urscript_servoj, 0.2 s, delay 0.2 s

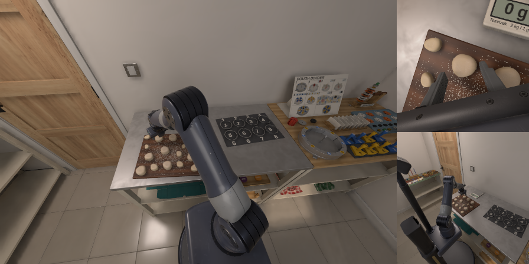R joints -29 50 74 0 32 0, 594 293 73, 34 19 -92, 48 -88 0, 59. Torso joints 543. Base. Head -10 48. Camera 19 141 706, 66 -12 -74, -18 -98 0
servoj([-0.5023, 0.8747, 1.2962, -0.0059, 0.5671, 0.0025])
rq_move(119)
set_torso([0.543])
set_base([0.000, 0.000, 0.0000])
set_head([-0.1760, 0.8392])

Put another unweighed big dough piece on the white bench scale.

servoj([-0.5234, 0.6982, 1.5651, -0.0072, 0.4758, 0.0003])
set_base([0.000, 0.000, 0.0001])
